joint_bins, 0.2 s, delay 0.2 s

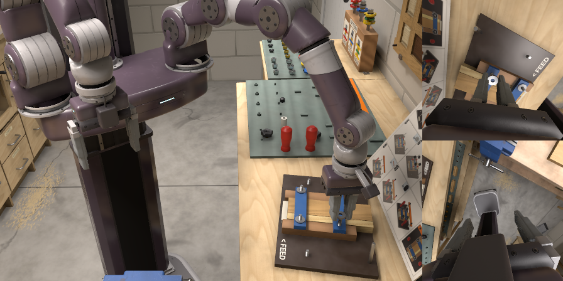R joints -11 -8 28 120 0 39 11, 321 -139 1162, 0 0 -100, 0 -100 0, 94. L joints 12 61 15 67 0 37 139, 540 293 943, -1 0 -100, -48 -88 0, 22. Torso joints 859. Base. Camera 1030 -325 1630, -73 43 -54, 53 85 -4

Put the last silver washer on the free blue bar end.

128 128 128 128 128 128 128 255 128 127 129 129 127 125 129 0 128 128 128 128
